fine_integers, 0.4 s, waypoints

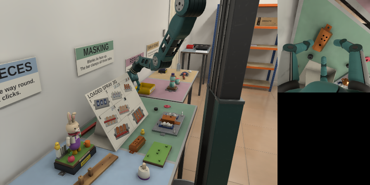R 377 -416 75, 0 0 -100, -95 32 0, 64, tips 0 -41 152, 35 20 153, -35 20 153. Base. Camera 226 954 601, 7 -93 -36, -100 -8 0
37689,-41588,7522,-18317,25508,-16,6441,0,-4054,15226,3487,2013,15261,-3526,2036,15256,0,0,0

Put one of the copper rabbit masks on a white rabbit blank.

37644,-41580,2453,-18464,25393,-21,7785,0,-4731,15224,4112,2370,15261,-4049,2391,15256,5,0,-5
